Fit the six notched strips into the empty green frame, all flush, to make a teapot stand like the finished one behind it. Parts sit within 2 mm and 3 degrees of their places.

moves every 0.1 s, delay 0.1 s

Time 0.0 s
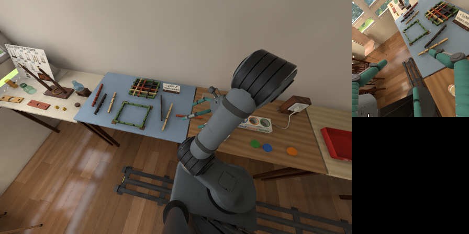C559 R519647338430570512509492599128e542550303

hold
B500502500
B500508500
B500516500
B500524500
B500532500
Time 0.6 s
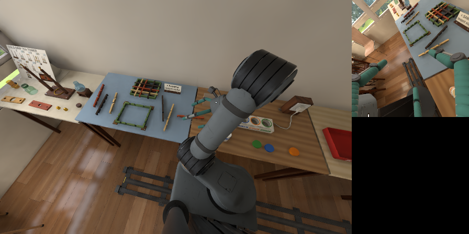C559 R519647338429570513510492599128e542551303

B500539500
B500546500
B500552500
B500557500
B500562500
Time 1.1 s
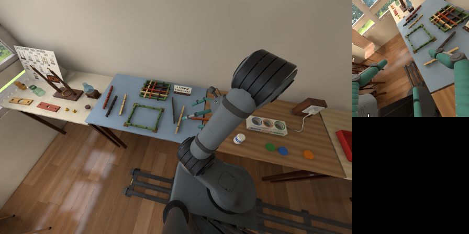C559 R519647338429570513510492599128e544551303

B500566500
B500568501
B500570501
B500572500
B500572500
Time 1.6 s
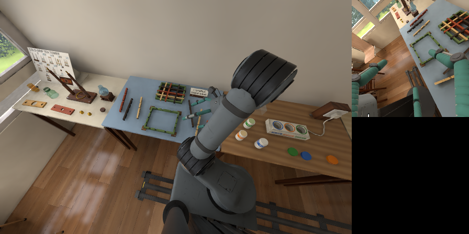C559 R519647338430570512510492599128e545550303

B500571500
B500570500
B500567500
B500564500
B500560500
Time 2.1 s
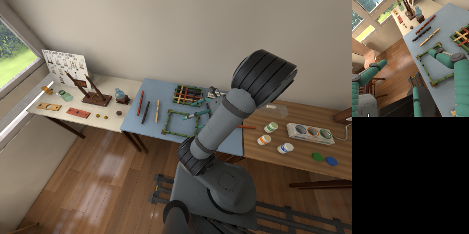C559 R519647338430570512510492599128e545550303

B500555500
B500549500
B500543500
B500536500
B500528500
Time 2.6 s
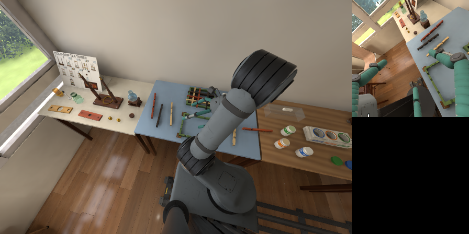C559 R519647338430570512510492599128e544550303

B500521500
B500513500
hold
hold
hold
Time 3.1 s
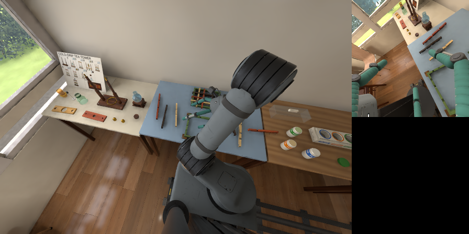C559 R519647338430570512510492599128e542550303

hold
hold
hold
R501501500
R503502500499500499500
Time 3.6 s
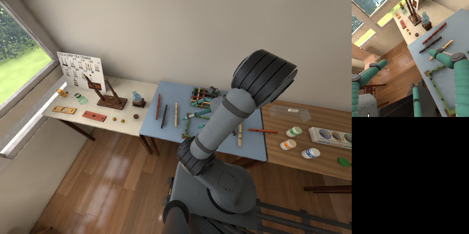C559 R519647338430570513510492599128e542550303

R504504501
R506507502498500498500
R509510503498500497500e506500508
R511512503497500496500e507500510
R514513504496500495500e508501512
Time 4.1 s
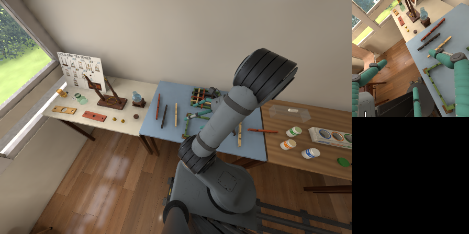C559 R522650339432572511509494599128e544551306

R516515504496501494500e509503512
R519517504496501494500e511503512
R521519504496501493500e514503514
R525521505496501492500e515503515
R528522505496501491500e516503515
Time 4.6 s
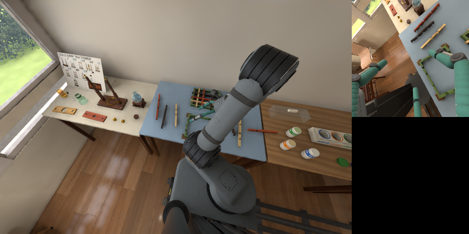C559 R532661341440580505510502599128e550553313

R531522505496501491500e518502515
R535522505496501490500e520502516
R538523505496501489500e520504516
R540523505496501489500e522505516
R542523505497502488500e524504515
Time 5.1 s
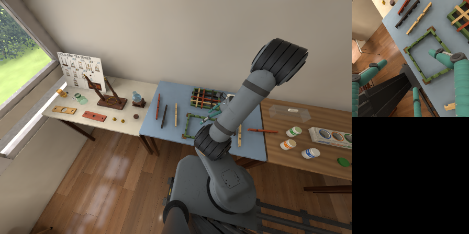C559 R551672344455590498512508599128e560555322

R545523505498502488500e526505514
R547522505499502487500e526506513
R548521505500502487500e527505511
R549519505501502487500e528505509
R550518505501502488500e528506507
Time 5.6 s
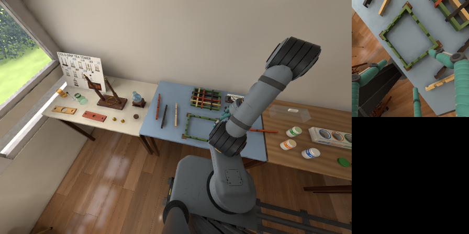C559 R576684346476597496518508598128e575558330

R549517504502502488500e528507506
R548516504504502488500e527507503
R547514504505502488500e527506501
R545513503505502488500e527507500
R543511503506502489500e525507497
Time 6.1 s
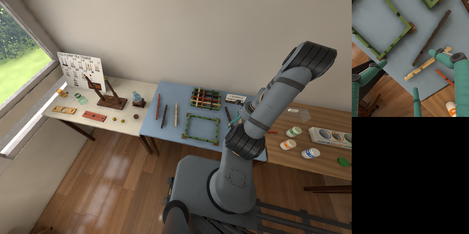C559 R602693348497600502522499597128e591562333

R539509503508502491500e524508495
R535508503508502491500e522507493
R531507502508501492500
R529505501509501493500
R524503502510500494500e517506487
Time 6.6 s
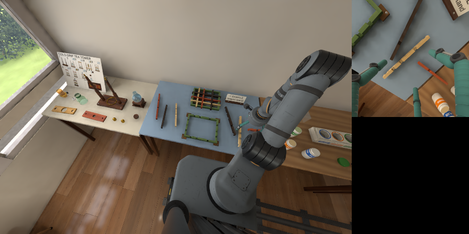C559 R621698349513598515524482595128e604567330

R519502501510500495500e515507485
R515501499510500496500e513508486
R511500499510500497500e511508485
R506500500510500498500e509508486
R504499499510500499500
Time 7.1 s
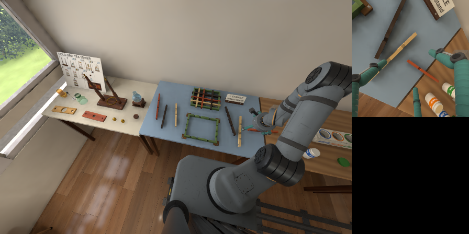C559 R630699349521592532522463590128e611571323

R501498498509499499500
R498497499509499500500
R496497498508499501500e499507483
R494497497508499501500e495506478
R493496496507499501500e496506483
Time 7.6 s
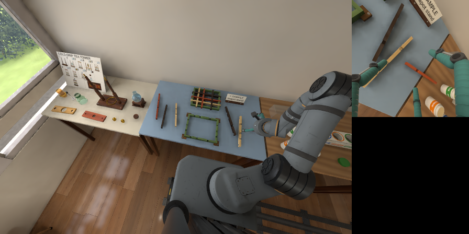C559 R629697348521586547521449583128e614574316

R492496498506499501500
R491498500506498502500e500504490
R492498498505499502500e500505491
R493497496505499501500
R493498498504499501500
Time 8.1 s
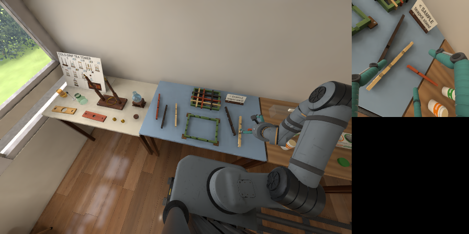C559 R625695347519580557521440577128e613577311

R495499500503499501500e498501493
R496499499
R498498498501500501500
hold
hold
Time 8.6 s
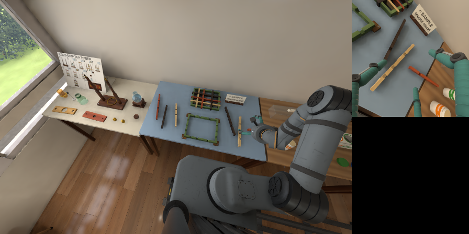C559 R623695347517578560521437575128e613579308

hold
R500500500
R500500500500500500460
R500503501500500500460
R500506500500500500460e500506500
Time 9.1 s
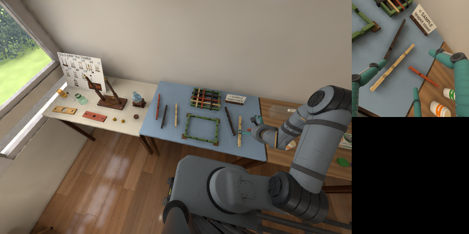C559 R623696347517578560522437575128e613579308

R500508500e498508498
R500508499e498509496
R500508500
R499509500500499500460
R500509501500500500460
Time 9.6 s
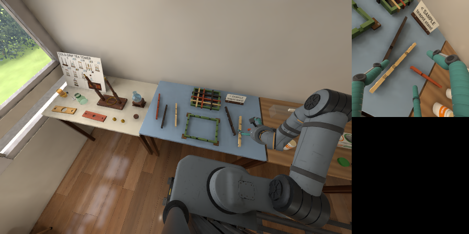C559 R623699347517578560521437575114e612582308

R500509500500500500460
R500508500500500500460
R500508500500500500460
R500509500500500500460
R500509500500500500460
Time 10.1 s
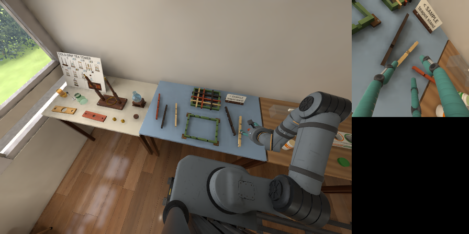C559 R622704347517578560521437575069e613587309

R500506500500500500466
hold
hold
hold
hold
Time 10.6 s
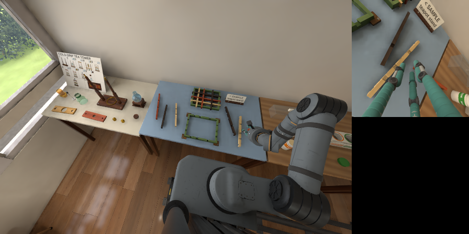C559 R622706347517578560521437575031e614590310

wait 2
R496503505
R493506510
R490509513
R489511514
R492514511
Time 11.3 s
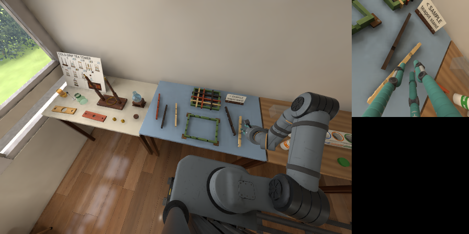C559 R620708350517578560521437575031e611592314

R495514507
R498512503
R499509501500500500488
hold
hold
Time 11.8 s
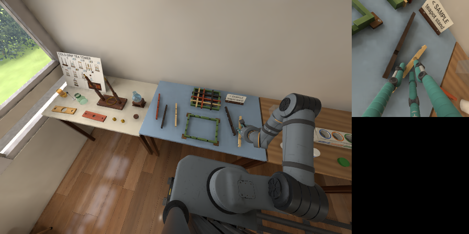C559 R617715354517578560521437575030e608599318

R500500500
R500500500500500500482
hold
R500498500
R500491500
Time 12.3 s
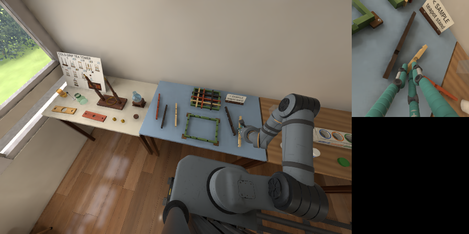C559 R617715354517578560521437575016e608599318

R498483499500501500500
R489474498500502500500
R478470498500505500500
R464480497499515500500
R455493495499527499500e401493516
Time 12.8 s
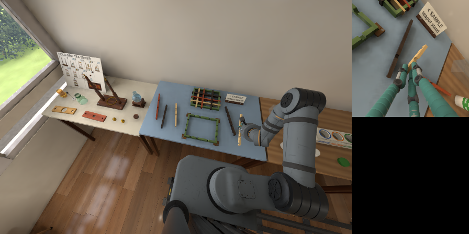C559 R613705353519578560524437574015e601588318

R454499494500534498500
R456500493500536499500
R458501493500536499500
R457503493500536500500
R455503492500536500500
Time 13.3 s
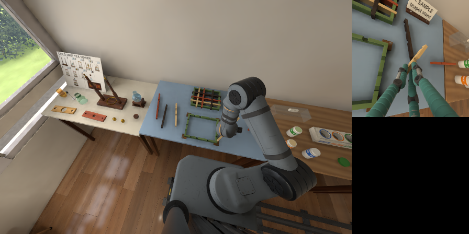C559 R593702351546578543557438553015e552585325

R454503492500536500500
R454503492500536500500
R454503492499535500500
R452504492499532500500
R451505493500526500500
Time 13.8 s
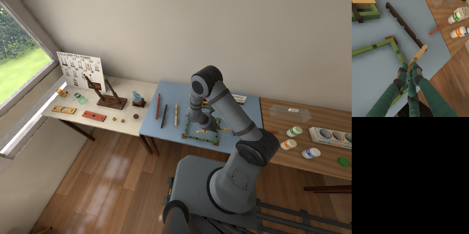C559 R567703346563578502578437502015e524586341

R461508494500515501500e471508513
R476510496500506501500e476509510
R489508498e488505504
hold
hold
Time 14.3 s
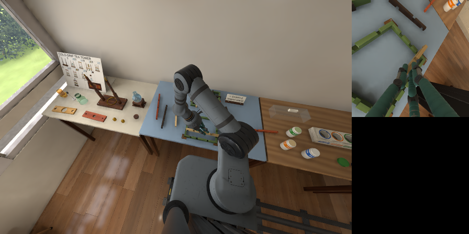C559 R550708344561578485576437482015e510592347

hold
hold
hold
hold
hold
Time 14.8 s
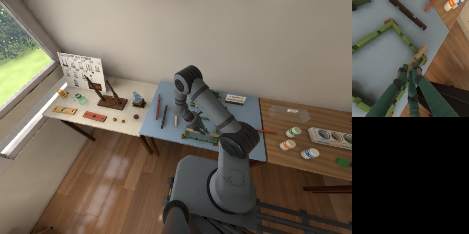C559 R550709344561578486576438482015e510592347

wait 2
R498501501
R497502501
R496503501
R495503501499500500500
R495503501
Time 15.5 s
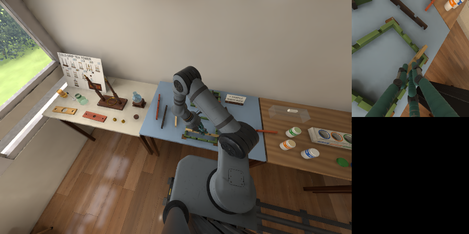C559 R548710344561578486576437482015e509593348

R496504501
R498505501500500499500e493504504
R500505501e493506506
R499506500
R500506499
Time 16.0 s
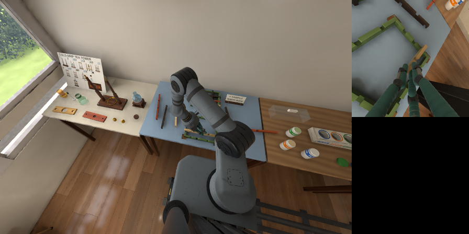C559 R547712345561577485576437483015e507596349

R501505500
R500505501
R500506500
R500506500e496504504
R500505500e495505505
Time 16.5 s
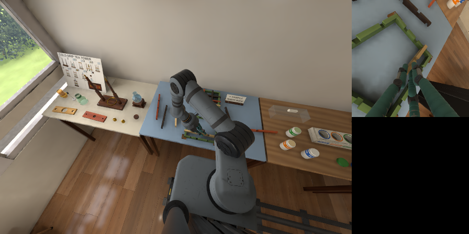C559 R547716345562577485575437483015e506599350

R499504500
hold
hold
hold
hold
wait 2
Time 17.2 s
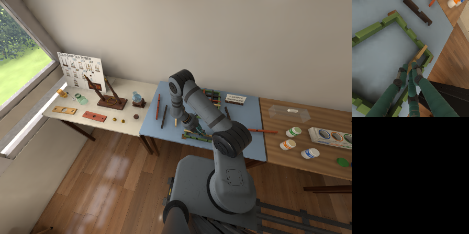C559 R547716345562577485575437483015e504600351

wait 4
R500501500500500501510
R500501500500500501508
hold
hold
R500499500
R499492501
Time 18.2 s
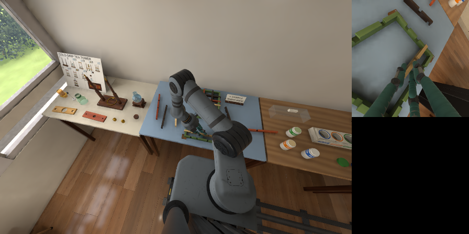C559 R547717345561578485576437483023e505600351

R497482503500499500500
R490477511500492499500e489479494
R481478520500481499507
R476485525500473499500
R477492526500468499500
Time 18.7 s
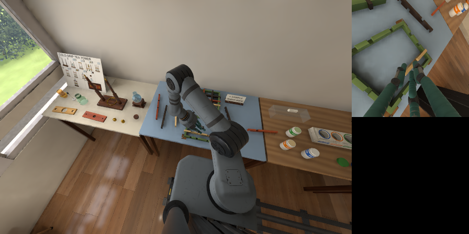C559 R544709348562578490577437489023e501592348

R478497525501466499500
R478499524501465499500
R477500524501465499500
R477500524500466500500
R477499524500466500500
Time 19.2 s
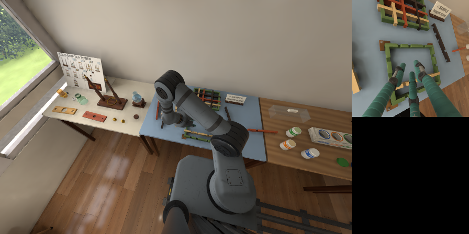C559 R530706363556577532566436539030e493590337

R477499524501466500500
R476499524501466500500
R476499524501465500500
R475500523500466501500
R474501523500469501500
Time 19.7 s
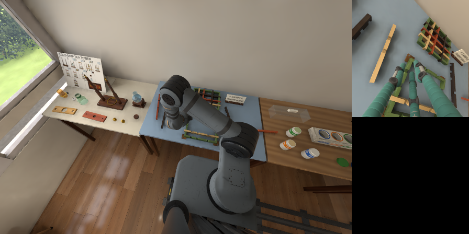C559 R517705376526576560529435570030e500590331

R476502523501476501500
R481505520500486501500
R488504513500493500500
R494502506
R499500501
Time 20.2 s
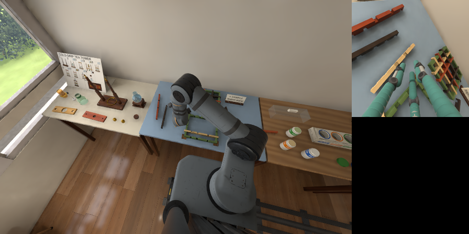C559 R507707386503576565503435576030e508592335

hold
hold
hold
hold
R495503501500500501500
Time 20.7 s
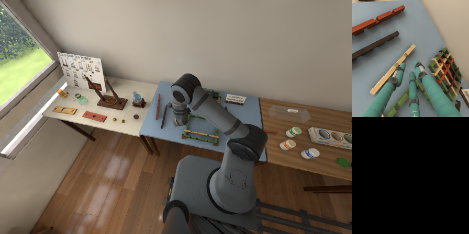C559 R506707387502576565502435576030e508592335

R489507503
R486510504500500501500
R486512504500500501500
R490514502500500501500
R494514501
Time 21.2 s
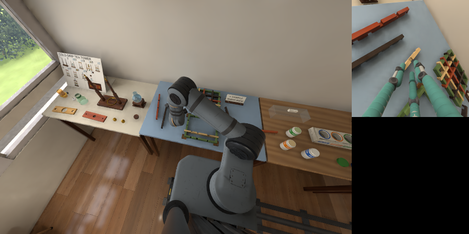C559 R500712388501576565503435576030e505596336

R497511501
R499508500
R500504500
hold
hold
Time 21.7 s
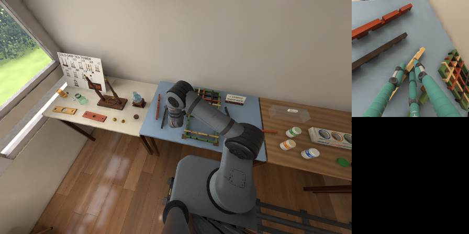C559 R499717388501576565503435576030e503601336

R500500500500500500489
hold
hold
hold
R500500500500500500481
R500499500
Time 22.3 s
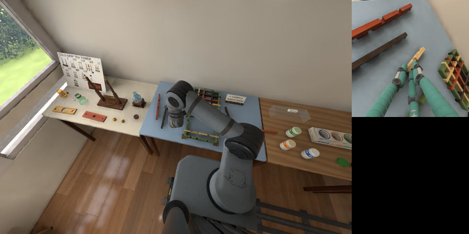C559 R499717388501576565503435576019e503601336

R500498500
R500493500
R501487499
R505477496
R511471491500502500500
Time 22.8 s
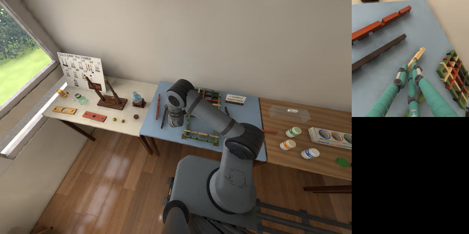C559 R499713388501576565503435576015e504598336

R524478481500505500500
R537490471500508499500
R544499466500509499500
R545503465500510499500
R542505467500509499500
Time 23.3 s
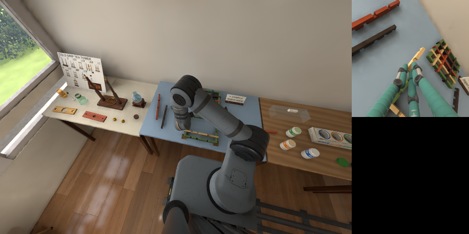C559 R511704378506576565509435575015e508589329

R537506471500507499500
R526509480499504499500
R516511488499502499500
R507508495
hold
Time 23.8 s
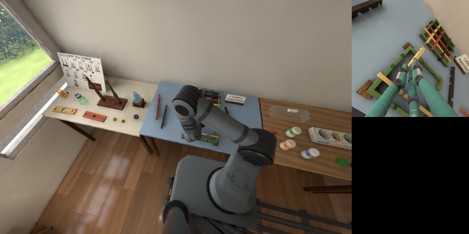C559 R530708363514576564518435574015e509594322

hold
hold
R500500500
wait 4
R500501499
R501503498
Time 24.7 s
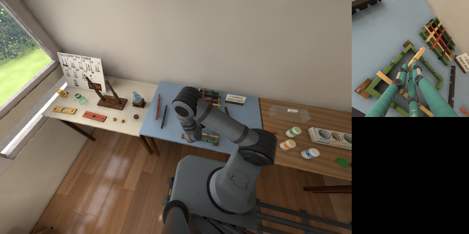C559 R530709363514576563517435574015e509595322

R501504498501501499500
R501505499
R500506499
R500506500
R500506500
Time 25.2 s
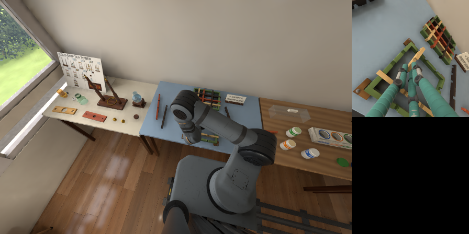C559 R531712362516575564518434573015e507598321

R500506500
R500505500
R500505500
R500506500
R500506500
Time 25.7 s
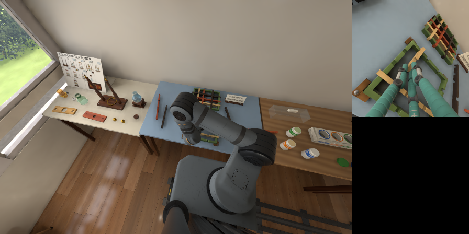C559 R531715362516575564517434573015e507601322

R500506500
R500504500
hold
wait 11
R500501500500500500510
R500501500500500500508
